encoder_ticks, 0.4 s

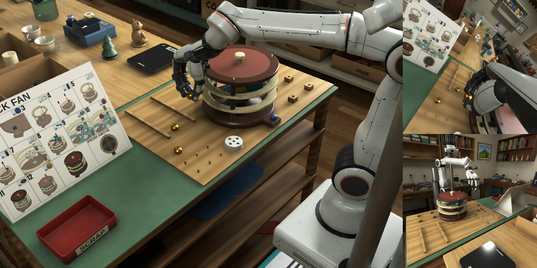R joints -23 -13 107 -38 64 19, 537 148 203, 1 0 -100, 99 -11 1, 17, tips 22 48 176, 34 86 177, 9 87 177, -14 61 80, -31 59 72. Torso joints 305. Base. Camera -240 860 883, 56 -54 -62, -71 -70 -3
1792,1896,3263,1611,2775,2262,17,22,48,176,34,86,177,9,87,177,-14,61,80,-31,59,72,305,0,0,2048

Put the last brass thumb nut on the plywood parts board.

1699,1984,3326,1378,2874,2728,2,23,58,174,33,81,176,9,83,176,-14,61,79,-30,59,72,305,0,0,2048
